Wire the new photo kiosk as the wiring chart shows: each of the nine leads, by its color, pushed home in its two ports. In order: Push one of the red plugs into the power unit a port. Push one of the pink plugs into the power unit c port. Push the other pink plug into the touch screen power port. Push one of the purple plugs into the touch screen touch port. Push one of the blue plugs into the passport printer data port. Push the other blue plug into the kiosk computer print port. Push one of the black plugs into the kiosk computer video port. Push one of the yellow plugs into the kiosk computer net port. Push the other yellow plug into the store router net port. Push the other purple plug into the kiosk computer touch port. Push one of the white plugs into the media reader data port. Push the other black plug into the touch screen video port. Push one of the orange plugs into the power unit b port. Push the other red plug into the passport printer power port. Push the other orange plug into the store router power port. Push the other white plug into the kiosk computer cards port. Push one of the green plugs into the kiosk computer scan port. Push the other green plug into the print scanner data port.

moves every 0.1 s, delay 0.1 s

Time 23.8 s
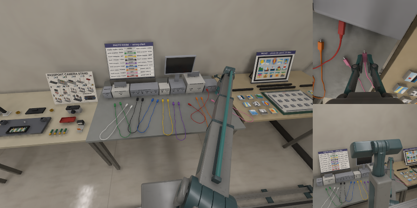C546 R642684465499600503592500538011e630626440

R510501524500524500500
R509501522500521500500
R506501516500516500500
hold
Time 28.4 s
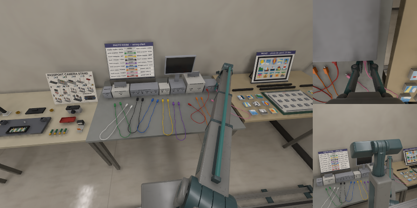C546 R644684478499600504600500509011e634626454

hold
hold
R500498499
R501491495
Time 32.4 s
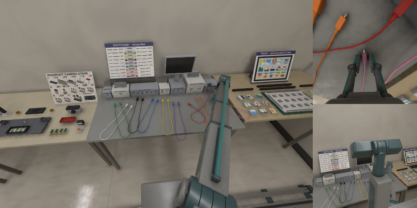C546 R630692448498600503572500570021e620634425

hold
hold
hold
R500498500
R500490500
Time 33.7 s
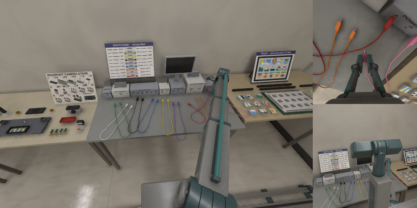C546 R620678451498600503581499558011e613622426

R431499517500518501500
R430500517500518501500
R430500516500518501500
R430500516500519500500
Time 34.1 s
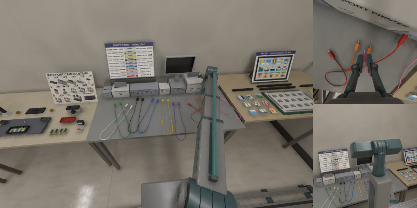C546 R600678456499600503591500542011e595621430

R431500516500519500500
R431500516500519500500
R434501516500518501500
R442504515500516501500
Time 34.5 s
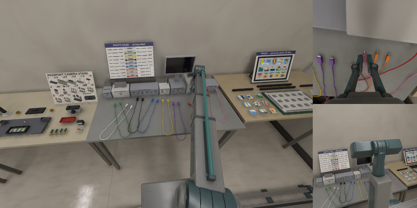C546 R578678461500600503597499523011e576621434

R453509514500513501500
R469514512
R482518510
R492515507
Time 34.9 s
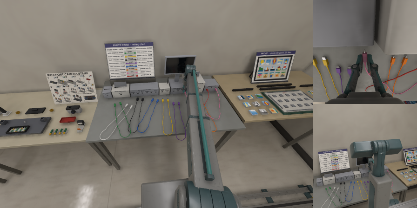C546 R565681465500600503600500510011e562623438

hold
hold
R500502500
hold
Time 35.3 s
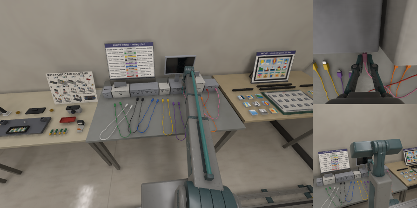C546 R563684466499600503600500509011e560626440

hold
hold
R500500500
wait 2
R500500501
R500500503
R500500505
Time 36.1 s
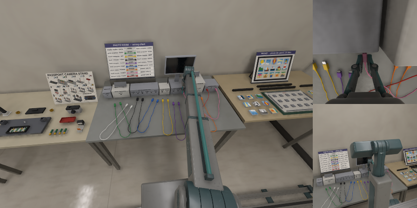C546 R563684467499600503600500509011e560626440

R499500507
R499500508
R499500508
R499500508
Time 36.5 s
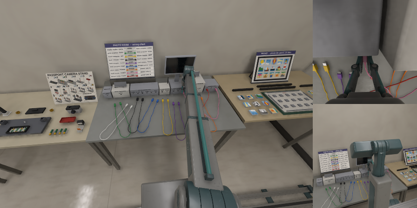C546 R563684469499600503600500509011e560626441

R500500508
R500500509
R499500510
R499500512
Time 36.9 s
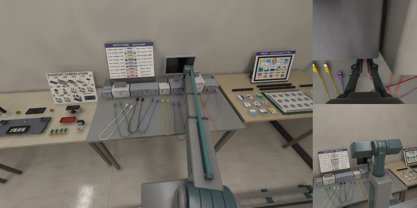C546 R563684470499600502600500509011e560626444

R499500513
R499500514
R500501501500500500500
R500500501501500500500
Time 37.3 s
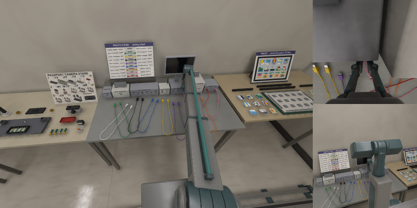C546 R563684471499600501600500509011e560626446

hold
hold
R500500501501500500500
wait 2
R500500500501500500500
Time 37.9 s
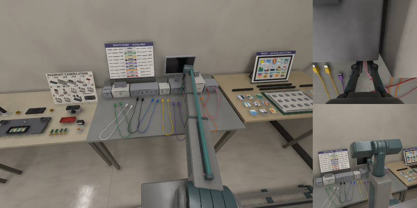C546 R563684471500600502600500509011e560626445

R501500498
R501500497
R501500497501500500500
hold
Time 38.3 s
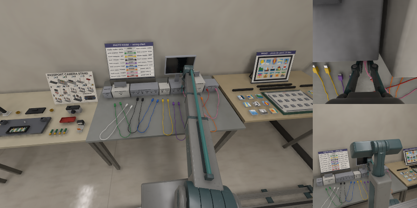C546 R563684471500600503600500509011e560626444

hold
hold
R500500500500500500500
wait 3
R500500500500500500514
R500500500500500500510
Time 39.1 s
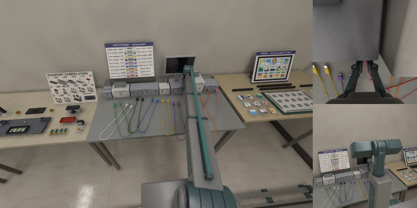C546 R563684471499600504600500509011e560626444

hold
hold
R500498499
R501491494499500500500
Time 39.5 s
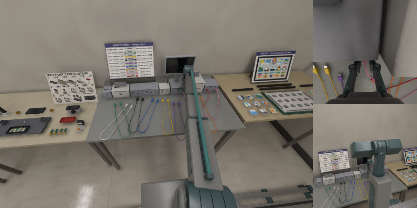C546 R563684471499600504600500509021e560626444

R501484488499501500510
R498479479
R493480471500502500500
R484486458500503500500
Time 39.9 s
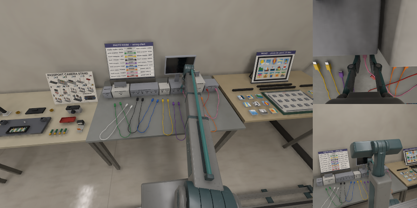C546 R563681468499600503600500509030e560623441

R477494448500504500500
R472500441500505500500
R472503440500505500500
R476503449500505500500
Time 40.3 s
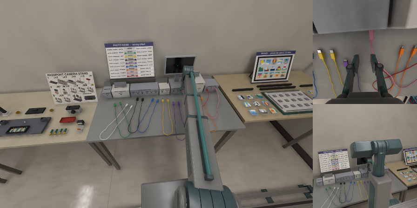C546 R557677454500600504600500505031e555620427

R482503461
R489502476
R493501488499501500500
hold
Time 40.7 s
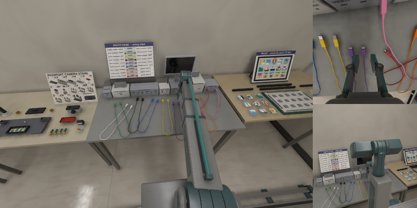C546 R551678441500600504600500501031e549621413

hold
hold
hold
hold
R500509499
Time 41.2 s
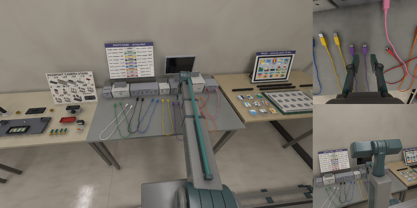C546 R550678439500600503600500500031e548621413

R499520498
R499533498
R499540499500501500500
R500535500
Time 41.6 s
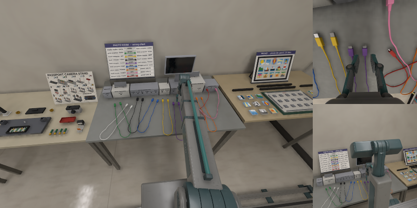C546 R550683439500600503600500500031e548625412

R500526500
hold
hold
R500502500
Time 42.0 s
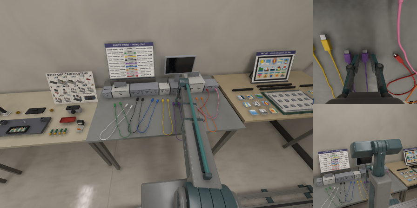C546 R550692439500600503600500499031e548633412

R500501500500500500469
hold
hold
hold
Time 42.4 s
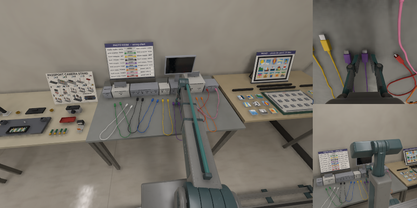C546 R550693439500600503600500499025e548633412

hold
hold
R500498500
R500491500
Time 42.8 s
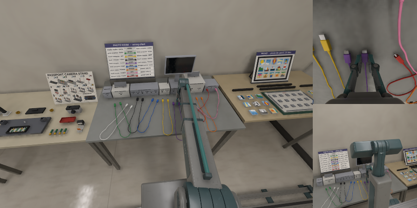C546 R550693439500600503600500499016e548633412

R500483501500499500500
R501477506
R502476515500497500500
R503481531500496500500
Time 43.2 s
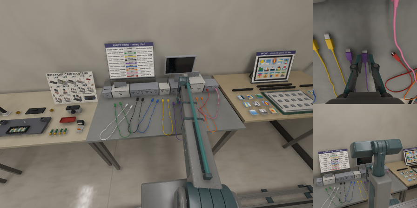C546 R550688440500600503600500500016e548630413

R504488546500495500500
R505494557500495500500
R505498560500495500500
R505500551501496500500
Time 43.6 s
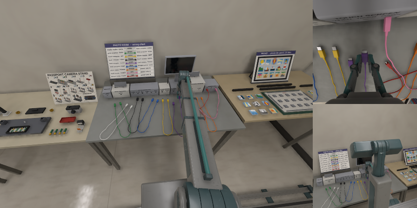C546 R551684453500600503600500505016e549626424

R504500539501497500500
R502500524501498500500
hold
hold
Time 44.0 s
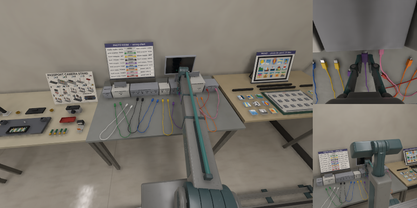C546 R552684464500600504600500508016e551626437

R500500502
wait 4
R500500501
R500500503
R500500505
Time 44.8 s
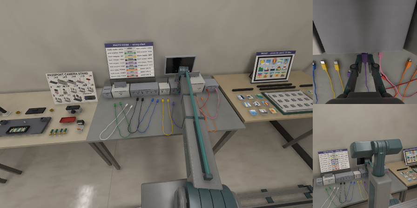C546 R552684466500600504600500509016e551626439

R499500507
R499500507
R499500508
R499500508
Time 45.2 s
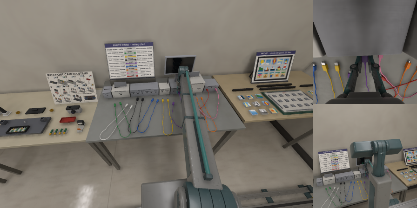C546 R552684467500600504600500509016e550626440

R499500509
R499500510
R499500511
R499500512
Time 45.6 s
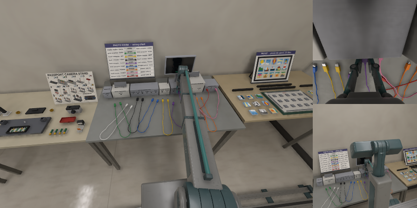C546 R552684469500600503600500509016e550626443

R499500513
R499500513
R500501501500500500500
R500500501501500500500
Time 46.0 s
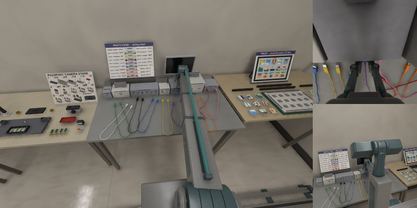C546 R552684470500600502600500509016e550626445

R500500500502500500500
hold
R500500501
hold
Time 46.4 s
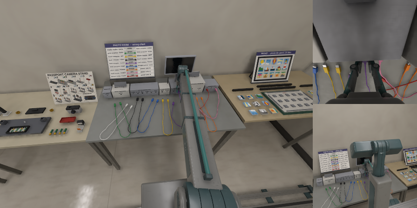C546 R552684470500600502600500508016e550626444

hold
R500500499501500500500
R500500498
R500500497
hold
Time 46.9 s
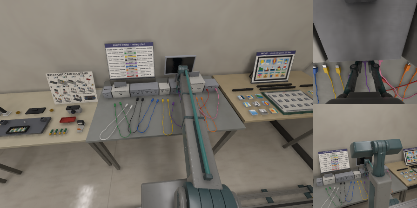C546 R552684470500600503600500508016e550626443

hold
R501499497499500500515
R501499497499500500510
hold
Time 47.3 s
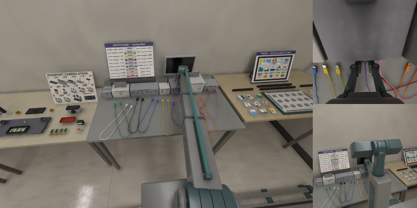C546 R552684470500600504600500508016e550626442

R500500499
R500497499
R500490495
R497482490500500500505
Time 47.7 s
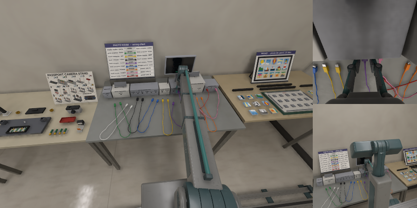C546 R552684469500600503600500508026e550626442

R490479486500502500500
R478481483500505500500
R461488479500509500500
R446495477500513500500
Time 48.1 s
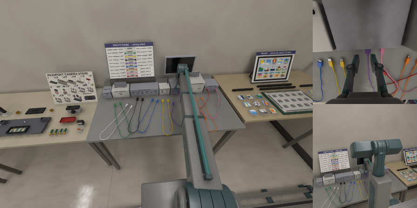C546 R548678465500600503600500506031e548621439

R436500475500515500500
R432501475500516500500
R431502475500516500500
R431502475500515500500
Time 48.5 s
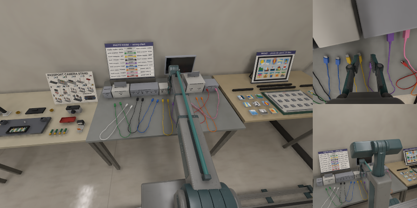C546 R530677458501600503600500491031e533620432

R432503475500515501500
R437503477500514501500
R449502482500512501500
R463501487500509500500
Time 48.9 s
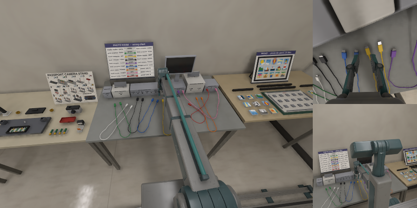C546 R509678451501600504597500475031e514621425

R478501492
hold
hold
hold
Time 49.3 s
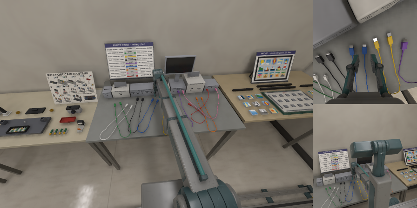C546 R502678448502600503595500469031e506621422

hold
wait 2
R500509500500501500500
R500520500
R499533500500502500500
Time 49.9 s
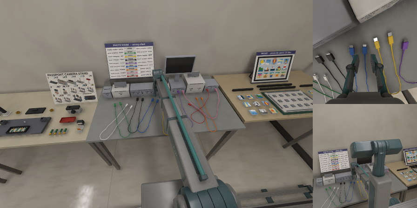C546 R502679448501600503595500469031e506621421

R499539500
R499535500
R500525500
hold
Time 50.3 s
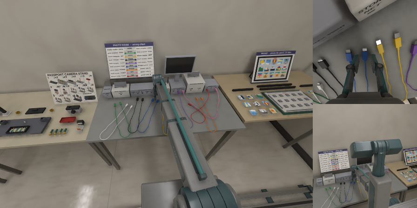C546 R502690448501600503595500467031e506630421

R500506500
hold
R500501500500500500469
hold
R500500500
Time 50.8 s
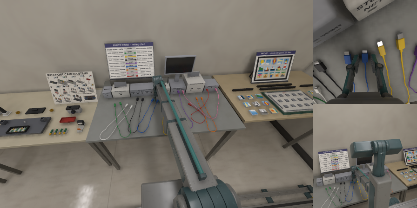C546 R502692448501600503595500467031e506633422

hold
hold
hold
R500498500
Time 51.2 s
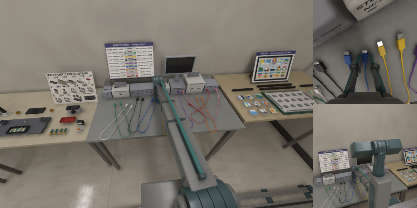C546 R502692448501600503595500467017e506633422

R500490500
R500479500
R502468500500498500500
R506462501500496500500
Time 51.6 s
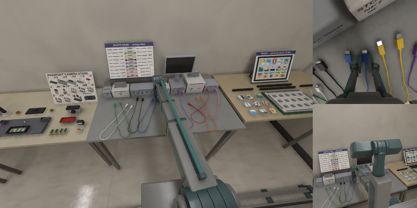C546 R502690448501600503595500467016e506632421

R520466505500494500500
R536474508500493500500
R553485512500492500500
R563492515500491500500
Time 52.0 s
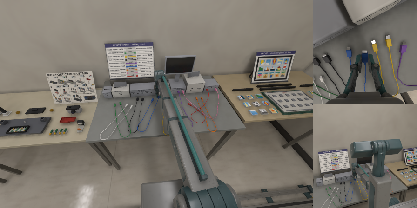C546 R506680449501600504596500472016e510623422

R570497516500491500500
R572499517500490500500
R573500517500490500500
R573500517500490500500
